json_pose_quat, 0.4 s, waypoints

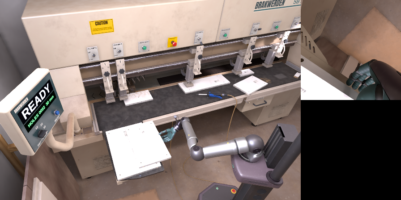R 672 -182 29, 87 49 0, 0 0 -100, 32, tips 15 23 124, 21 70 125, 4 70 125, -12 71 121, -27 73 109. Base. Camera 550 912 1327, 14 -76 -64, -98 -18 0
{"arm": {"position": [0.672, -0.182, 0.029], "rotation": [0.613, -0.610, 0.354, -0.356], "gripper": 0.032, "thumb": [0.015, 0.023, 0.124], "index": [0.021, 0.070, 0.125], "middle": [0.004, 0.070, 0.125], "ring": [-0.012, 0.071, 0.121], "little": [-0.027, 0.073, 0.109]}, "base": [0.000, 0.000, 0.000]}

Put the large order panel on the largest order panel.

{"arm": {"position": [0.651, -0.176, 0.051], "rotation": [0.528, -0.694, 0.391, -0.296], "thumb": [0.014, 0.023, 0.125], "ring": [-0.012, 0.072, 0.121], "little": [-0.028, 0.074, 0.109]}}
